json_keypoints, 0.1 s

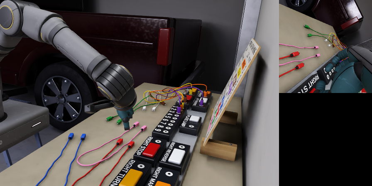R 534 95 133, 14 26 -96, -34 92 20, 12, tips 14 22 90, 14 57 91, 6 37 62. Base. Camera 781 -519 432, -32 90 -29, 93 35 6
{"arm": {"points": [517.5, 63.5, 247.3, 539.1, 80.3, 129.4, 528.4, 109.4, 135.9], "thumb": [14.4, 22.3, 90.0], "index": [14.3, 56.6, 91.3], "middle": [5.5, 36.5, 62.1]}, "base": [0.0, 0.0, 0.000]}

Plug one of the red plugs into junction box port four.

{"arm": {"points": [480.6, 92.4, 224.8, 517.5, 124.7, 114.2, 494.9, 146.6, 117.6], "thumb": [14.3, 22.4, 90.0], "index": [14.1, 56.6, 91.2], "middle": [5.5, 36.6, 61.6]}, "base": [0.1, -0.2, 0.000]}
